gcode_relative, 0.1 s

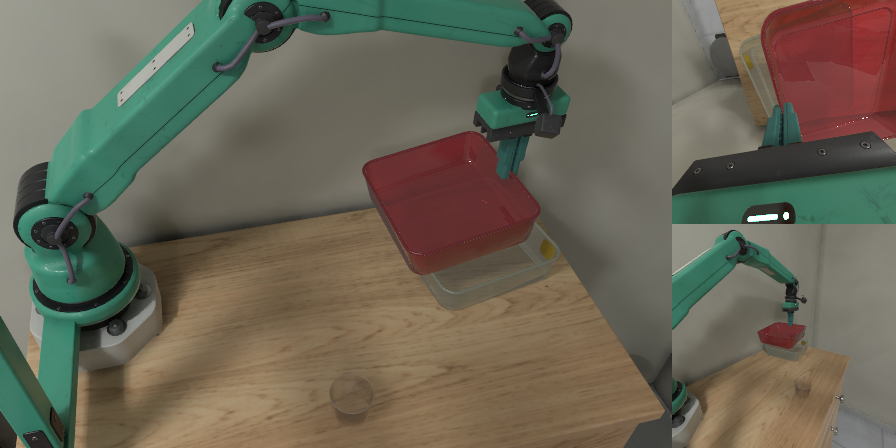R 593 11 160, 0 0 -100, -100 -9 0, 2. Camera 193 -632 752, 16 70 -70, 97 -23 0

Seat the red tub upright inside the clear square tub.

G91 G1 X7.3 Y1.0 Z-6.1 A0.0 B-0.1 C0.3 S0.0
